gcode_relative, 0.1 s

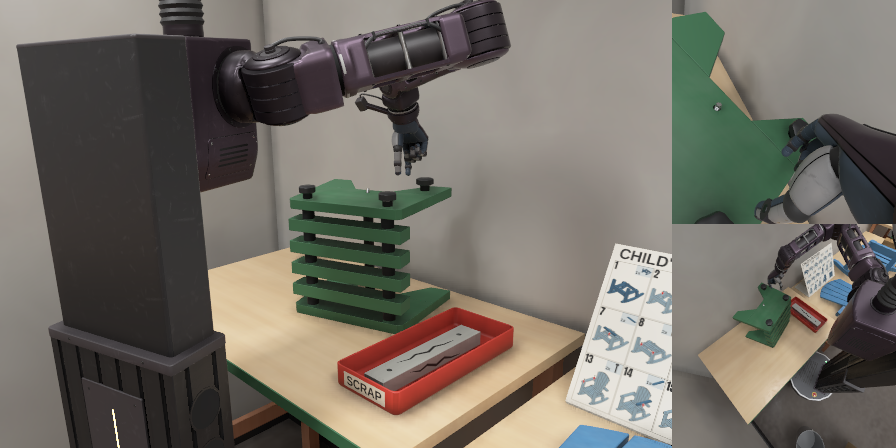R 490 -169 1080, -19 -2 -98, 98 8 -19, 35, tips 12 7 105, 13 72 106, 5 36 62, -9 34 55, -19 34 49. Base. Camera -625 -671 1290, 83 50 -26, 51 -86 -4

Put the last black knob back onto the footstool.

G91 G1 X21.0 Y-2.3 Z-0.2 A-0.1 B-1.4 C-2.9 S34.8
